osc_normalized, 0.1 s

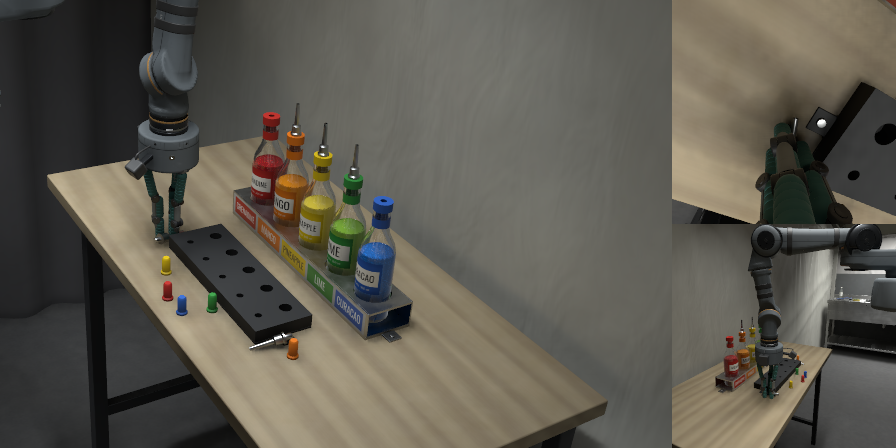R 473 137 13, 1 0 -100, 95 -32 0, 15. Camera -137 -1221 883, 51 71 -49, 84 -54 9

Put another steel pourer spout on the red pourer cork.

[0.000, 0.000, 0.053, 0.000, 0.000, 0.000, 0.88]
